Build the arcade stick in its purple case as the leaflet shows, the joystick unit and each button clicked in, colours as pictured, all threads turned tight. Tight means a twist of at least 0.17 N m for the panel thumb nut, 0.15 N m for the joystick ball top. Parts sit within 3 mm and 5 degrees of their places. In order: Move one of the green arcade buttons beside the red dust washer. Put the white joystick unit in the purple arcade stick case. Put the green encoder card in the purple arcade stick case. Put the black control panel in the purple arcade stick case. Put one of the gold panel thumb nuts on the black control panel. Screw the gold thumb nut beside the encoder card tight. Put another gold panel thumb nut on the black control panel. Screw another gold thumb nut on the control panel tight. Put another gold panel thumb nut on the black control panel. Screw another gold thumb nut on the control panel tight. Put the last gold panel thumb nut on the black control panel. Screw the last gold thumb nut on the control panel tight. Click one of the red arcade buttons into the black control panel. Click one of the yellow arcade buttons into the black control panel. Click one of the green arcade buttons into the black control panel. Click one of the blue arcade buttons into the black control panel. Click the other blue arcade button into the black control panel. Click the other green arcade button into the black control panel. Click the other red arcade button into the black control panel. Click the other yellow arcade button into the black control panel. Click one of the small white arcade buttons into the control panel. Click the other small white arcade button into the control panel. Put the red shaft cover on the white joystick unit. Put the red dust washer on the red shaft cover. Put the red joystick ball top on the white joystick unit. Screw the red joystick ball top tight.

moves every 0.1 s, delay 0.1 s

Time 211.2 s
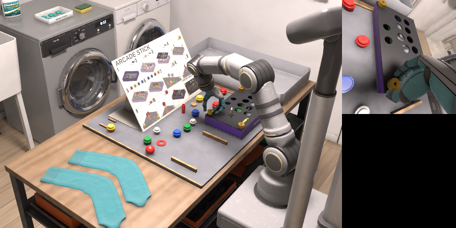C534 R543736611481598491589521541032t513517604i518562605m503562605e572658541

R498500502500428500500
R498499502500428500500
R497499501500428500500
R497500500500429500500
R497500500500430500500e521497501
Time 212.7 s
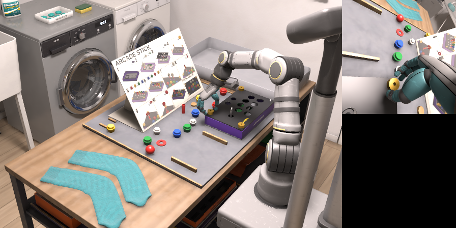C534 R542735611519598509412521457032t513517604i518562605m503562605e593664557

R502500499500428500500
R503500499500428500500
R503500500500428499500
R503500500500430499500t500501500i500498500m500499500
R501500500500448499500t500504500i500494500m500495500
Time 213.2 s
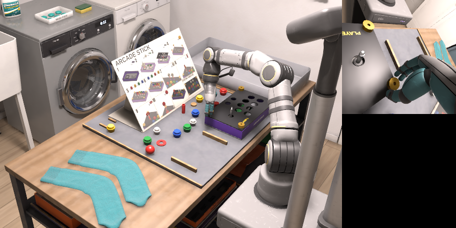C534 R543736611498598521510521403032t513517604i518562605m503562605e588673567

R500500500499472500500
Rt500504500i500494500m500495500
R500500500500499500500t500503500i500495500m500495500
Rt500503500m500496500
Rt500503500i500499499
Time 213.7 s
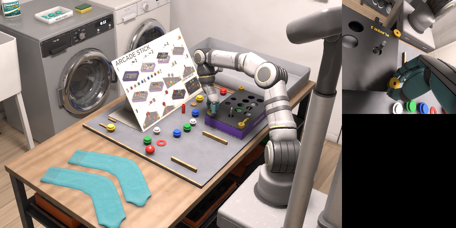C534 R543736611493598519534521408021t513521604i518555606m503554605e586674567

Rt500501500i500497499m500501500
Rt500504499i500494498m500499499
Rt501508498i499492498m500498499
R500500500500501500500t501510498i499491498m500497499
R499500500500518500500
R498500500500541500500i500491498
R497500500500560500500t501510498m500498500
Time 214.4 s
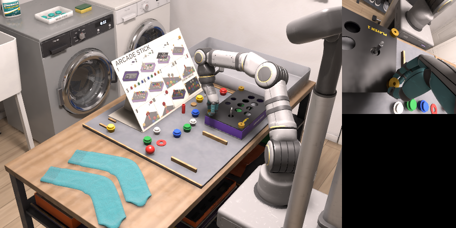C534 R543736610499598521506521402017t512523604i518553606m503552604e587673567

R497500501500567500500
R497500501500568500500
R497500502500568500500
R498501502500568500500
R499501503500568501500
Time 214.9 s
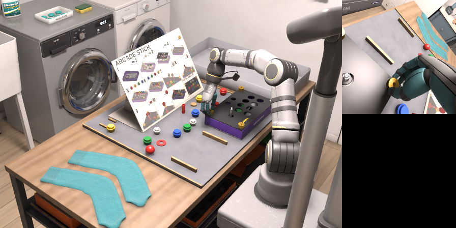C534 R542735611517598514425522437017t511523604i518553606m503552605e593665559

R499501503500568501500
R499501503500568501500t504509497
R500501503500568500500
R501501503500568500500
R501500502500568500500
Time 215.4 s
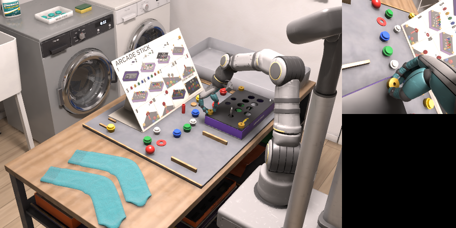C534 R542736611520598493408521534016t512523604i518553606m503552605e591656544

R502500502500568500500
R502501501500567500500
R502501501500566500500t501506499i499493498
R502501501500566500500
R502501500500567499500t501506499i499492497
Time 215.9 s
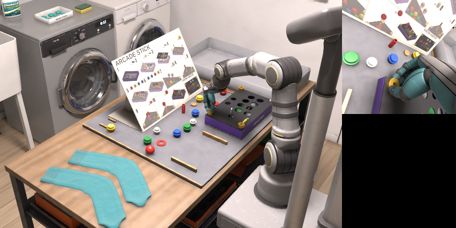C534 R542735611503598479481522596014t512527603i518553606m503553605e585653535

R503502500501568498500
R503501499501568498500
R502501499501568498500e482511520
R502501498500568498500
R501502498500568498500
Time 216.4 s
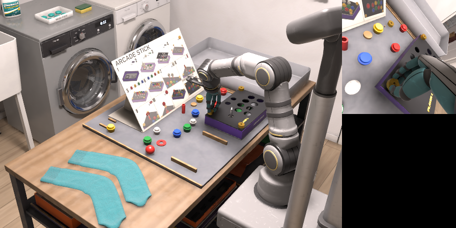C534 R543735612483598486573522565012t512527603i518552605m503553605e578656541

R501502497500568499500t502506499i499491498m500496499
R500502497500568499500
R499502497499568499500
R498502497499568499500
R497502497499567499500t502504499i500494498m501498499
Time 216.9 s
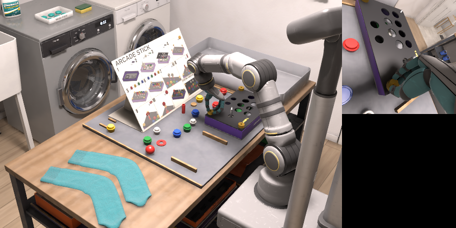C534 R544735611479598508593522469012t511527603i518551606m503552605e570664550

R497502498499551499500t501502499i500497499m500499499
R497502499498529499500t500499500i499500500m499500500
Ri500501500m500501500
Rt500498501i500501500m500501500
Rt500497501i500502500m500502500
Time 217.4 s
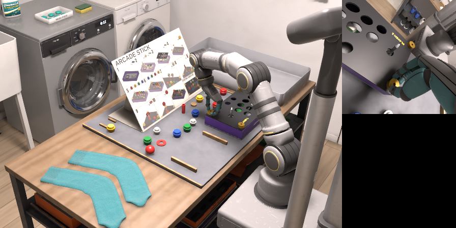C534 R543735611485598515569521431015t511527603i518554606m503554605e569667554

Rt500494501i500504500m500504500
Rt501488501i499510499m500508500
Rt501485501i500508499
Rt502484501i500505500
Rt501494500i500501500
Rt500502500
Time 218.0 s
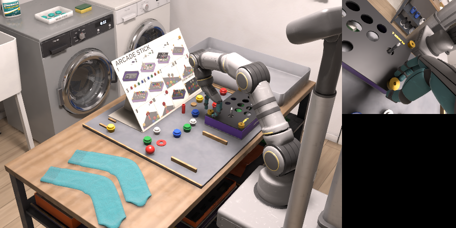C534 R543736611485598515569521431038t513512604i518563606m503562605e568668555

Rt500505500i500499500
hold
hold
R501500501500477500500e504494495
R501500502500453500500
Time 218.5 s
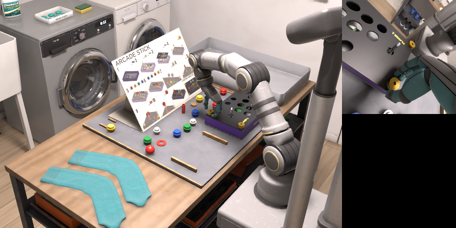C534 R543736611485598514573521435033t513516604i518562606m503562605e569667554

R501499502500435500500
R500499503500431500500
R500499503500431500500
R499500503500431500500
R499499502500431500500
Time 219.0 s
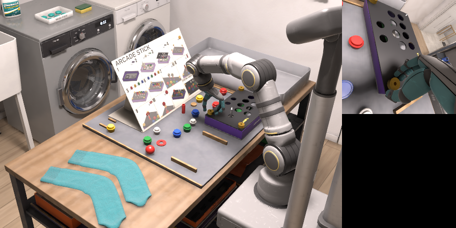C534 R543736611480598496596521518033t513517604i518562606m503562605e574659545

R498500502500431500500
R499499502500431500500
R498500501500431500500
R498499501500431501500
R497500500500431501500
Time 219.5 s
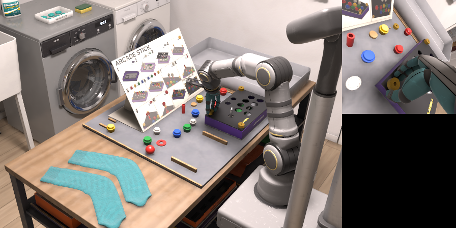C534 R543736611496598479521521595033t513517604i518562606m503562605e583653536

R498500500500432500500
R498500500500433500500
R498500500500433500500e515504515
R498499500500432501500
R498499499500430501500
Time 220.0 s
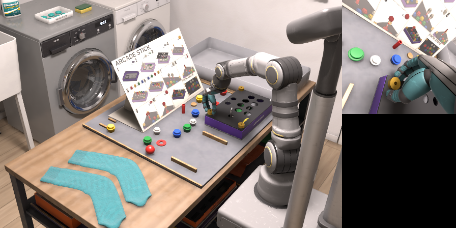C534 R542736611514598484436521574033t513517604i518562606m503562605e589654539

R498499498500430501500
R499500498500430500500
R500500498500430500500
R501500498499430500500
R501500498499430500500
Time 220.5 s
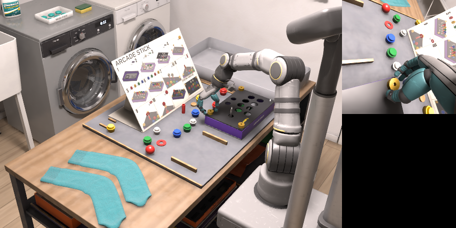C534 R542736611520598507407521470033t513517604i518562606m503562605e593661554

R501500498500431500500
R502500499500431500500
R502500499500431500500
R502500500500431500500e486521519
R502500500500431500500
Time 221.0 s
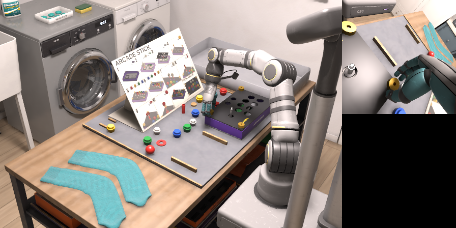C534 R543736611504598521481521404033t513517604i518562606m503562605e589672565

R503500500500434499500t500501500i500497500m501497500
R502500500500453499500t500507500i500494500m501495500
R500500500500475499500t500509500m500495500
R500500500500493500500t500504500i500494500m500495500
Ri500496500m500495500
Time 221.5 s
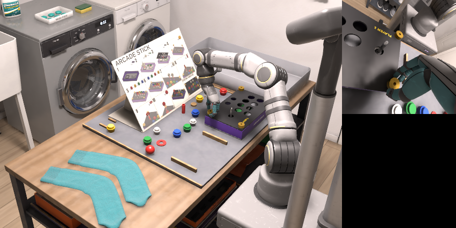C534 R543736611491598519542521412022t513522604i518557606m503557605e586674567

Rt500502499i500497499m500499499
Rt500507498i500496498m500499499
Rt501511498i499494498m500499499
R499500500500503500500
R499500500500521500500t501510498i499493499m500498500
R498500500500543500500i500492498
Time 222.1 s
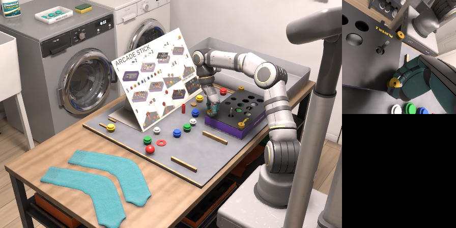C534 R543736611492598520536521409018t513523604i517555605m504554605e586674567

R498500500500561500500
R497500500500567500500m500498499
R497500501500568500500t502508498i499494498m500499499
R497500501500568500500t502507499i499495499
R498500501500568501500t502508498
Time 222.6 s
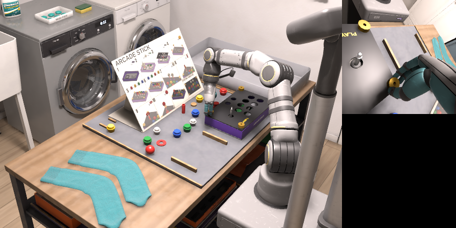C534 R542736611511598519454521414018t512523604i518554605m503553604e591668562

R498500502500568501500t502507498
R499500502500568501500t502509498i500494498
R499501503500568500500t503510497
R500501503500568500500i500493498
R500501503500568500500t504511497m500498500
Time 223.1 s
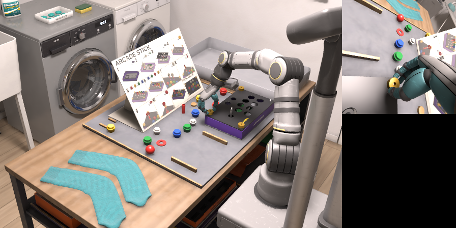C534 R542736611521598501402521497017t512524604i518554605m503553604e592658548

R500500502500568500500i499492498
R501500502500568500500
R501500502500567500500
R501501502500566500500
R501501501500566500500
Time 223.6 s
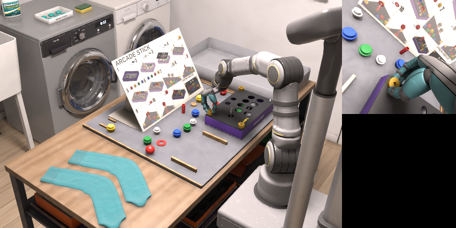C534 R542736611511598482448521583017t512524604i518554606m503553605e587653536

R502501501501567499500
R502501500501568499500
R502501500501568498500
R502501500500568499500e482509519
R502501499500568498500
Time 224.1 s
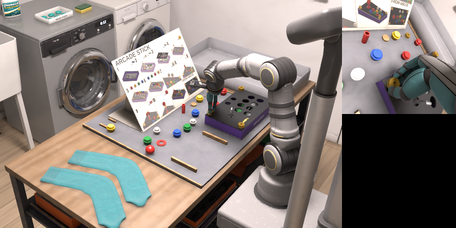C534 R543736611489598481544521587017t512524604i518554606m503553605e580655538

R502501499500568499500
R501501498500569498500t503507499i500494498
R500501498499569499500t503505499m500499499
R500501498499568499500
R499501498499568499500
